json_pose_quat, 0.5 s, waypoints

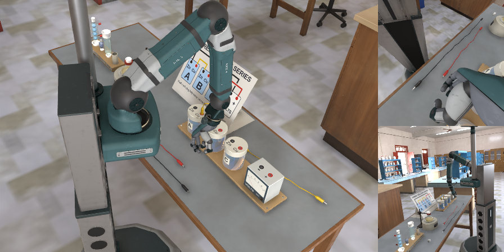R 334 54 131, 4 -62 -79, -51 67 -55, 13, tips 18 28 106, 17 66 107, 7 44 74. Base. Camera -8 -966 1293, 19 70 -69, 97 -22 5
{"arm": {"position": [0.334, 0.054, 0.131], "rotation": [0.069, 0.253, -0.910, 0.320], "gripper": 0.013, "thumb": [0.018, 0.028, 0.106], "index": [0.017, 0.066, 0.107], "middle": [0.007, 0.044, 0.074]}, "base": [0.000, 0.000, 0.000]}

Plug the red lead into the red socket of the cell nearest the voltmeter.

{"arm": {"position": [0.300, 0.094, 0.096], "rotation": [0.078, 0.535, -0.798, 0.266], "index": [0.018, 0.067, 0.107], "middle": [0.007, 0.044, 0.073]}}
